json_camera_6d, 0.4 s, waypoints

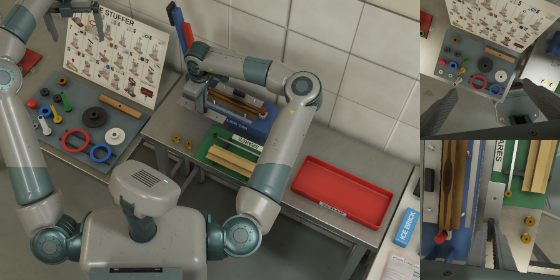R -29 -111 1882, 2 53 85, -50 74 -45, 11. L -397 -313 1690, 1 54 84, 100 -1 -1, 128. Base. Camera 2447, -2 -53 -85
{"right": {"position": [-0.029, -0.111, 1.882], "rotation": [0.869, 0.410, -0.278, -0.495, 0.741, -0.454], "gripper": 0.011}, "left": {"position": [-0.397, -0.313, 1.690], "rotation": [-0.005, -0.844, 0.536, 1.000, -0.012, -0.009], "gripper": 0.128}, "base": [0.000, 0.000, 0.000]}

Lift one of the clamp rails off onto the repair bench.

{"right": {"position": [-0.103, -0.073, 1.924], "rotation": [0.869, 0.412, -0.273, -0.494, 0.741, -0.454], "gripper": 0.000}, "left": {"position": [-0.397, -0.313, 1.690], "rotation": [-0.005, -0.845, 0.535, 1.000, -0.012, -0.009], "gripper": 0.128}, "base": [0.000, 0.000, 0.000]}
